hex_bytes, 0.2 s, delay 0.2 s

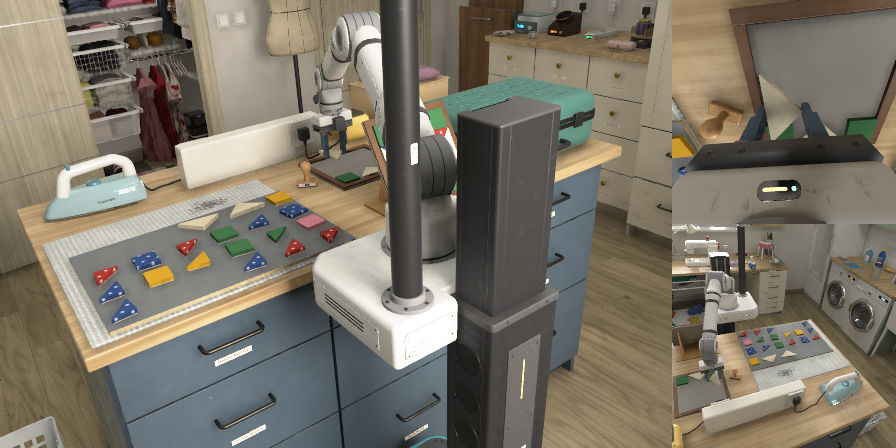R -52 620 1730, 0 100 0, 84 0 55, 49. Base. Camera 683, -3 45 89, 100 8 0

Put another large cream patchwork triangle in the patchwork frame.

8007D28C8800800800956800800800
